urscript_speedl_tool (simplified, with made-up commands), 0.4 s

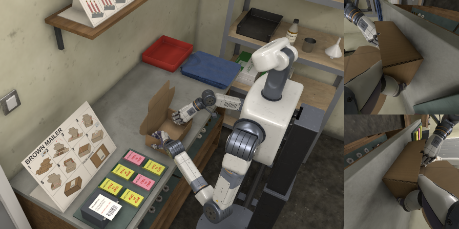R 99 1318 1327, -55 73 41, -54 6 -84, 5, tips 14 38 123, 21 58 125, 4 58 125, -12 59 121, -27 60 109. L -25 1309 1131, -75 61 26, -37 -7 -93, 6, tips 14 -38 123, 21 -59 125, 4 -59 125, -12 -59 121, -27 -58 109. Base. Camera 1346, 4 69 72, 100 -5 0

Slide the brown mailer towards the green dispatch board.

right: speedl(in_tool([0.000, 0.000, 0.000, 0.00, 0.00, 0.00]), a=5)
right: rq_move(255)
right: set_thumb([0.000, 0.000, 0.000])
right: set_index([0.000, 0.000, 0.000])
right: set_middle([0.000, 0.000, 0.000])
right: set_ring([0.000, 0.000, 0.000])
right: set_little([0.000, 0.000, 0.000])
left: speedl(in_tool([0.000, 0.000, 0.000, 0.00, 0.00, 0.00]), a=5)
left: rq_move(255)
left: set_thumb([0.000, 0.000, 0.000])
left: set_index([0.000, 0.000, 0.000])
left: set_middle([0.000, 0.000, 0.000])
left: set_ring([0.000, 0.000, 0.000])
left: set_little([0.000, 0.000, 0.000])
set_base([0.000, -0.006, -0.001])
